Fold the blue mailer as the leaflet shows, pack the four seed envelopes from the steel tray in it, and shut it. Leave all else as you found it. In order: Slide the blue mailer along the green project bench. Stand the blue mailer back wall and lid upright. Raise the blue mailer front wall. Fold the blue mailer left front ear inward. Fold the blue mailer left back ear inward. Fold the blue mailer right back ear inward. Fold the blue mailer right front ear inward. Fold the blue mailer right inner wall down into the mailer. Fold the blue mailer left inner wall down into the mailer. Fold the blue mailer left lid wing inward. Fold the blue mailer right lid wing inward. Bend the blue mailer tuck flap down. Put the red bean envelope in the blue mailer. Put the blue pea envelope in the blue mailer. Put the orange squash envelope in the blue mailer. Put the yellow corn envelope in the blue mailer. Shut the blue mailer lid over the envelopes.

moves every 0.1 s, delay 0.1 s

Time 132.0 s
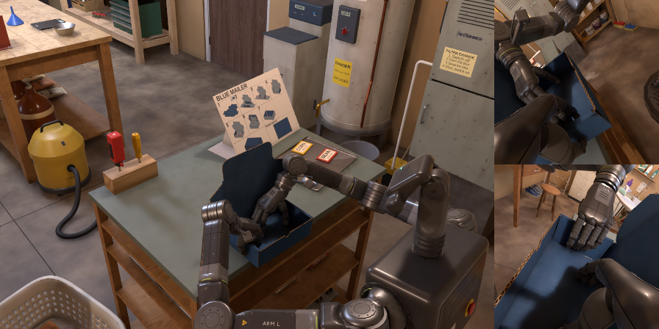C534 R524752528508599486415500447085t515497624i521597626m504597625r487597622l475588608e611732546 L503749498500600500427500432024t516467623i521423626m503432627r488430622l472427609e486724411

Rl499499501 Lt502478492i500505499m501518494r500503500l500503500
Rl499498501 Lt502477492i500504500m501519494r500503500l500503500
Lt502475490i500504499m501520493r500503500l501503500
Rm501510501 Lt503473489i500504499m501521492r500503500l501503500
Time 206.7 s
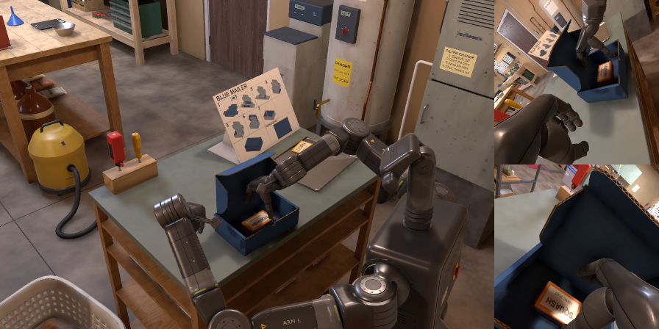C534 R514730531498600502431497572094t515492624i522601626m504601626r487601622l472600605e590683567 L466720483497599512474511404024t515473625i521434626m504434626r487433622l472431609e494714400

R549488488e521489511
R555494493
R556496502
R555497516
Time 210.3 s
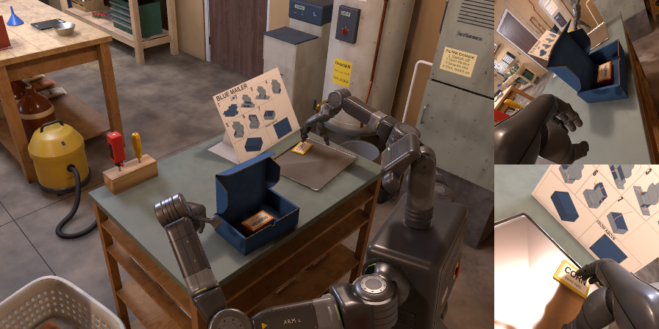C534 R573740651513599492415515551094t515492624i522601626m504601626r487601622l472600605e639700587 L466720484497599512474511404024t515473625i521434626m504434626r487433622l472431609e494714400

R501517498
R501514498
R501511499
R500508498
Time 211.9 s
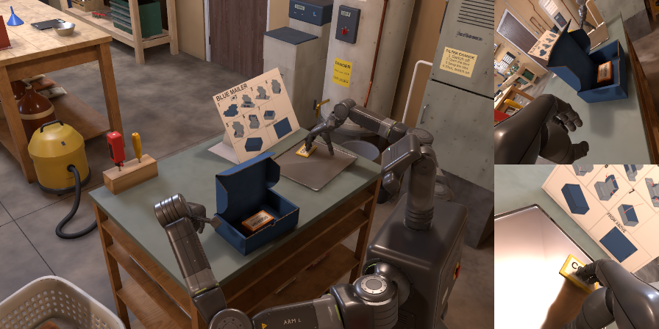C534 R578748645512599493415513551094t515492624i522601626m504600625r487601622l472600605e651704586 L466720484497599512474511404024t515473625i521434626m504434626r487433622l472431609e493714400

hold
R502495499499500499500
R501489500
R494484504501500502500m500499500
R485484508504500506500m500502500
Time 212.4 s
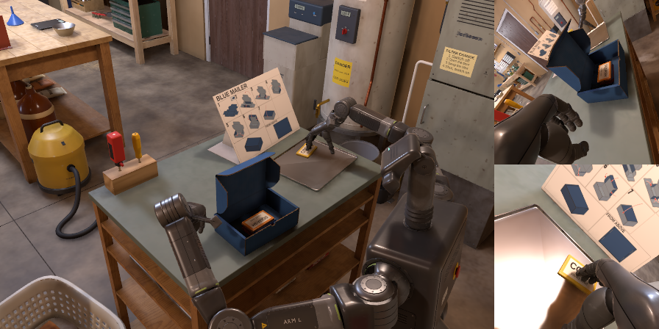C534 R578745646511599493415513551093t515492624i522601626m504599626r487601622l472600605e650703586 L466720484497599512474511404024t515473625i521434626m504434626r487433622l472431609e493714400

R475487513506500510500e486498502
R471490516507500511500e485499501
R478493512506500508500
R490496505503500504500m500501499
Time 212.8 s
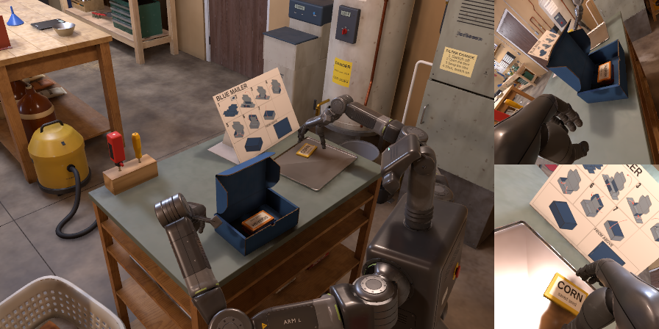C534 R567741651499600501414499551094t515492624i522601626m504601626r487601622l472600605e645703587 L466720484497599512475511404024t515473625i521434626m504434626r487433622l472431609e493714400

hold
R502498498
hold
R500504499t500506500i499497499m500494500r500495500l500495502
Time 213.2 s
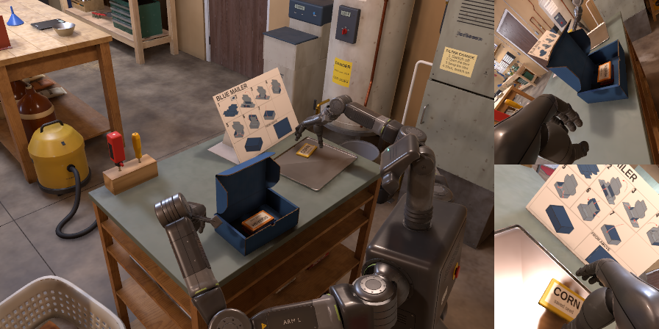C534 R567741651498600501414498551095t515492624i522601626m504602625r487601622l472600605e646703587 L466719484497599512474511404024t515473625i521434626m504434626r487433622l472431609e493714400

R498514502t500511500i499492499m500488500r500490500l500490504
R497521503t499511500i500490499m500487500r500489500l500489504
R497522503t499511500i500489500m500488500r500489500l500489501
R498518502t500512500i500487500m500488500r500489500l499491500
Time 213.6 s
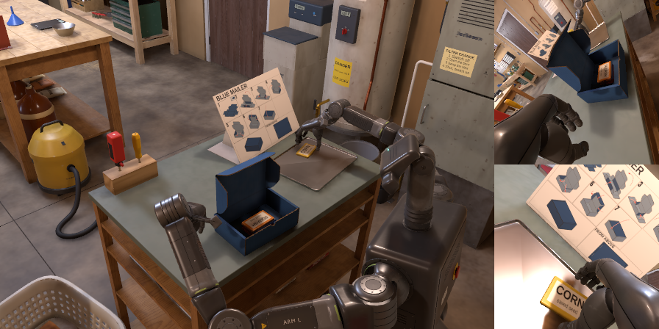C534 R566748653498600501414498551069t515504625i521590625m504588625r487589622l473585610e644705587 L466720484497599512474511404024t515473625i521434626m504434626r487433622l472431609e493714400

R500514500t500512500i500487500m500488500r500489500
R500510499t500510500i500488500m500488500r500488500l500498499
R501507498t500499500i501500500m500501500r500494500l500499499
R501507499t501504500i500499500m500501500
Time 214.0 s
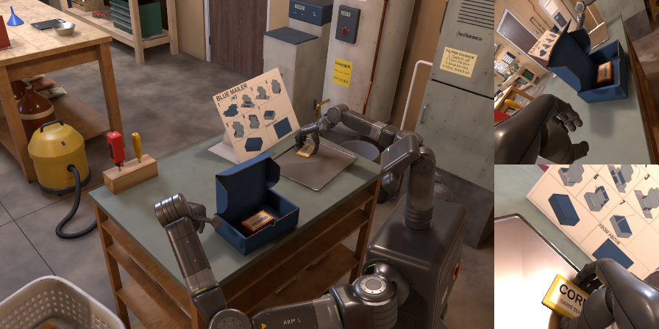C534 R565751653497600502414496551054t515510625i521579625m504579625r487577622l473578609e644707587 L466719484497599512474511404024t515473625i521434626m504434626r487433622l472431609e493714400

R502507499t501511499i500498500m500500499
Rt501509500i500498500
Rt500509499i500497500m500497500r501500500l500499500
Rt500508499
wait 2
Rt501511500i500495500m500497500l500499500
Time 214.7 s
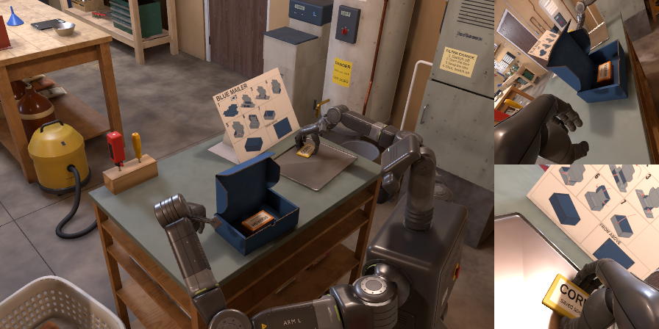C534 R566752653498600502414497551054t515511624i521580626m504580626r488578622l472576609e643707587 L466720484497599512474511404024t515473625i521434626m504434626r487433622l472431609e493714401

Rt501512499r499500500
Rt501514499i499494499m500496499
R501502499
R501496499
R501487499
R501476499
R501464499
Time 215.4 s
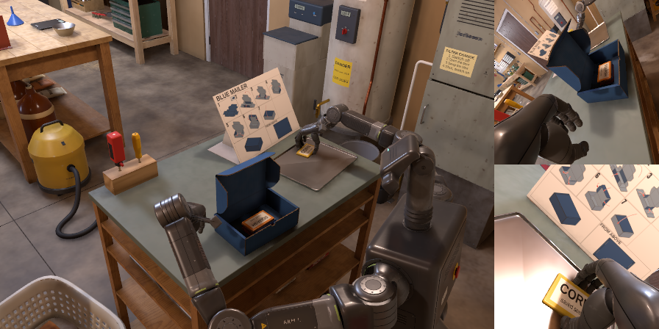C534 R566748653498600501414498551054t516511624i520580625m504580625r487579622l472576609e643706587 L466720484497599512474511404024t515473625i521434626m504434626r487433622l472431609e493714400

R501455498e493483500
R500460498e492484500
R500476498e495489500
hold
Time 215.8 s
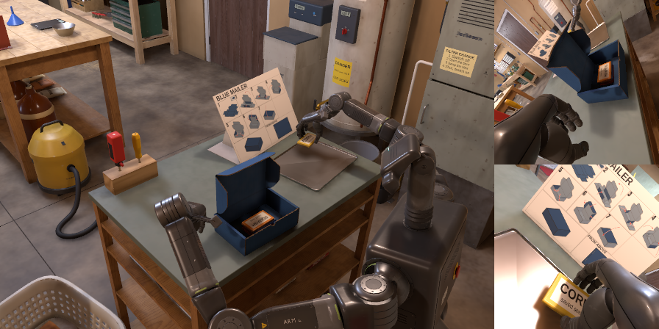C534 R566735653498600501414497551054t516511624i520580625m504580625r487579622l472576609e642701587 L466719484497599512474511404024t515473625i521434626m504434626r487433622l472431609e494714400

hold
hold
R501498499t499514499r501499500l500499500
hold
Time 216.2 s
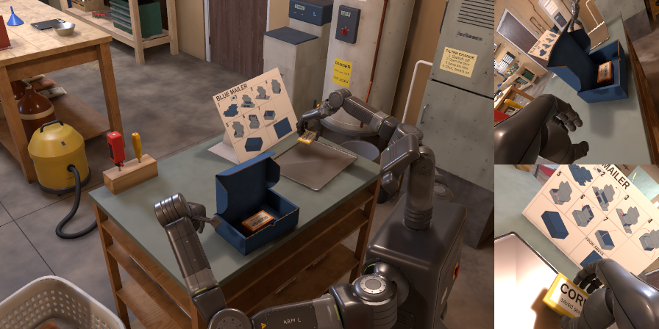C534 R566735653498600501414498551054t516511624i520580625m504580625r487579622l472576609e642700587 L466720484497599512474511404024t515473625i521434626m504434626r487433622l472431609e493714400

R499497487
R497496466500502500500
R496494447500504500500
R496493439500505500500
